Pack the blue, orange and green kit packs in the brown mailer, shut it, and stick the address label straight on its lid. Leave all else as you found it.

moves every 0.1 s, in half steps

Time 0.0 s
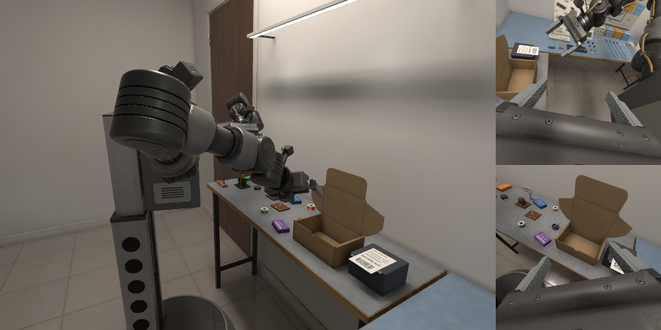C515 R540572432552557563585470457110e466506346 L500548485516552416403492477110e506534597

hold
R500498500 L500498500
R500490500e500490500 L500490500e500490500
R500480500e500480500 L500480500e500480500
R498468500e502468500 L498468500e500468500
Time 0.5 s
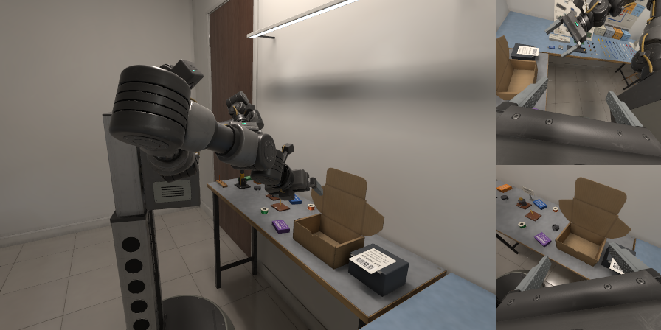C515 R541571432552557563585471457110e466504346 L500546485515552416403492477110e506532597

R498460500e502460500 L498460500e500460500
R500452500e500452500 L500452500e500452500
R500446500e496448502 L500446502e498448500
R500442500e494446503 L500442502e498444500
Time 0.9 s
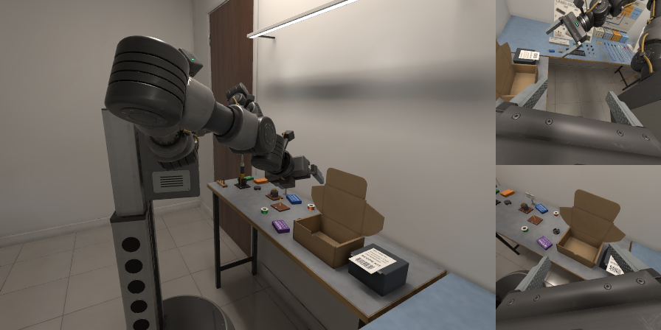C515 R540560432552557563585471457110e465494346 L500536485515552416403492477110e506522597

R500448502e498452500 L498450500e500450500
R500454500e500456500 L500456500e500456500
R500456500e500456500 L500456500e500456500
R500456500e500454500 L500454500e500456500
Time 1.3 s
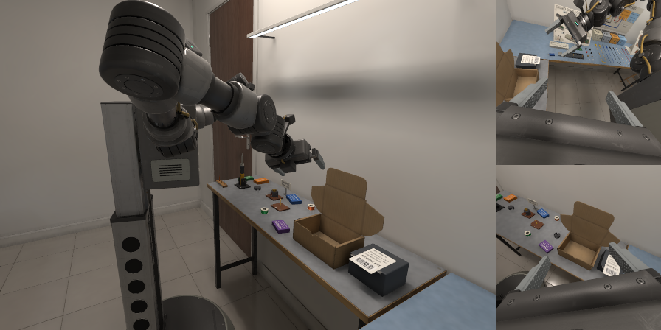C515 R540550432552557563585471457110e465484346 L500526485516552416403492477110e506513597

R500454500e500454500 L500452500e500454500
R500456500e500456500 L500456500e500456500
R500458500e500458500 L500460500e500458500
R500456500e500458500 L500458500e500458500
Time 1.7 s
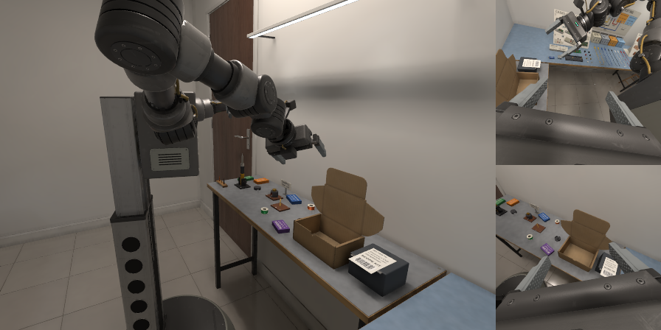C515 R540542432552557563585470457110e465475346 L500518485516552416403492477110e506504597

R500454500e500454500 L500454500e500454500
R500452500e500454500 L500452500e500454500
R498458500e502456500 L498456500e500458500
R498456502e500456500 L498456500e500456500
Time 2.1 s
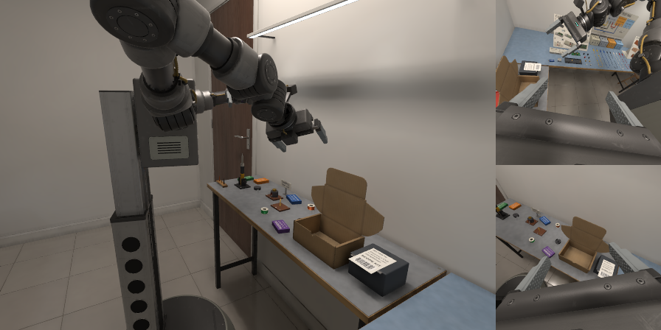C515 R540532432552557563585470457110e465466346 L500508485516552416403492477110e506494597

R500458502e502458500 L500458500e500458500
R500456500e500458500 L500458502e500458500
R500458500e500458500 L500458502e500458500
R500456500e500456500 L500456500e500456500
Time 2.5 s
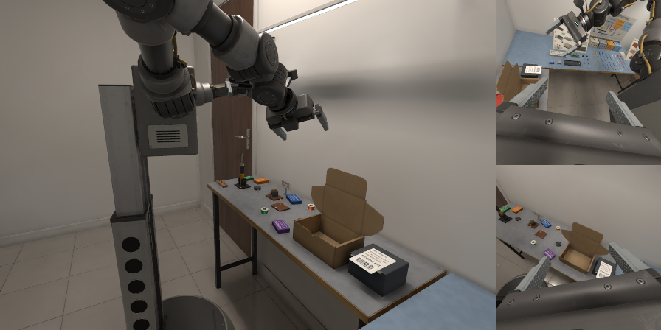C515 R540523432552557563585471457110e465457346 L500499485516552416403492477110e506486597

R500456500e500456500 L500456500e500456500
R500456500e500458500 L500456500e500456500
R500462500e502462498 L500462500e500460500
R500470500e506468495 L500470500e502468500
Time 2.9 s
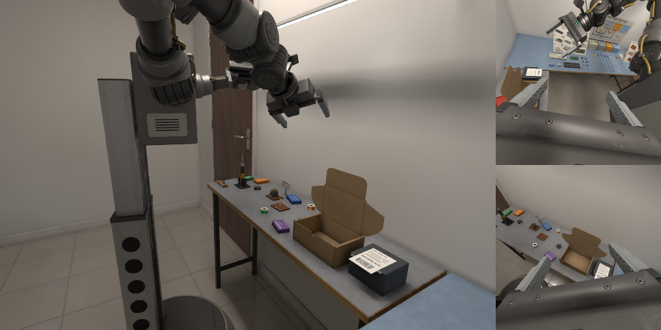C515 R540514432552557563585470457110e465449346 L500490485516552416403492477110e506477597

R500480500e506478497 L500480500e502480500
hold
hold
hold
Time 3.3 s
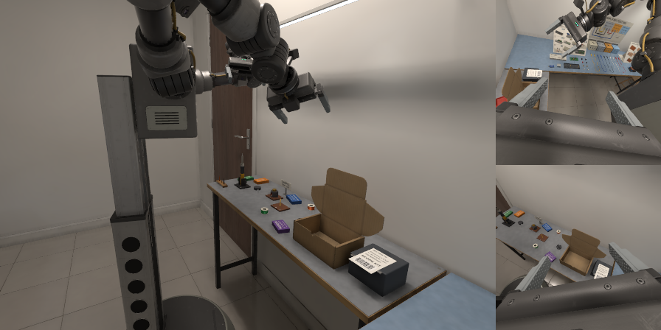C515 R540512432552557563585471457110e466446345 L500488485516552416403492477110e506474597

hold
hold
hold
B500500496
B500500489
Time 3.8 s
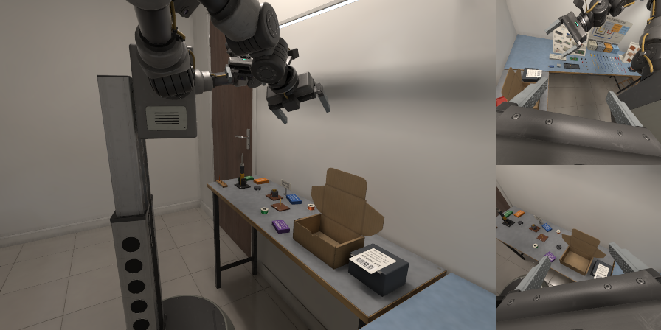C515 R540512432552557563585470456110e466446345 L500488484515552416403492478110e506474597

B500500480
R498500498 B500500471
Re503472514 B500500463
Re504460518 B500500455
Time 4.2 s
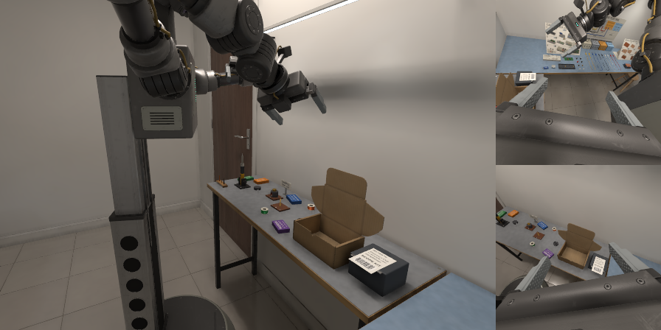C515 R536512423557557559582471450110e455444343 L499488478509552415401492485110e514474590

R498498498e506464519 B500500447
Re503478512 L498500500 B500500440
Re506476515 B500500434
B500500429
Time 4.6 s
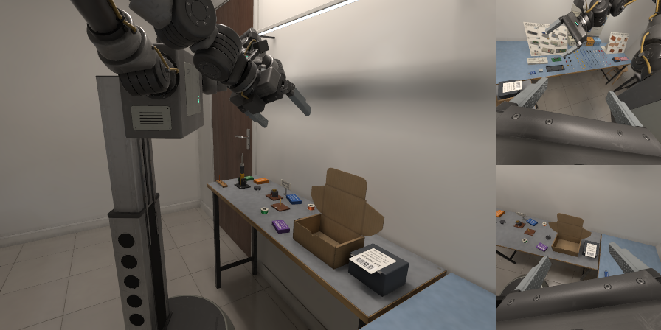C515 R521512402567557547571470436110e432438342 L495488463492552415400492504110e530474572

B500500424
B500500419
R498500498 B500500417
B500500415
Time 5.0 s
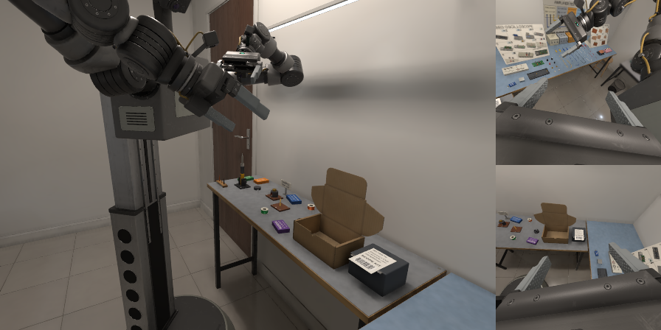C515 R497512380576557531554471421110e398437344 L487488446473552419404492527110e545474545

B500500414
B500500412
B500500412
B500500415
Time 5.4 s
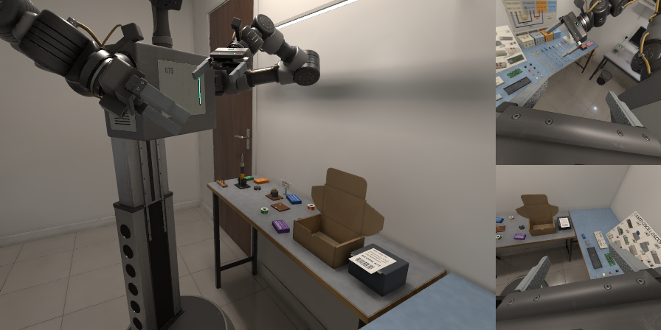C515 R468512364581557511533471410110e362437353 L474488430454552428414492550110e555474512

B500500417
B500500420
B500500425
B500500429
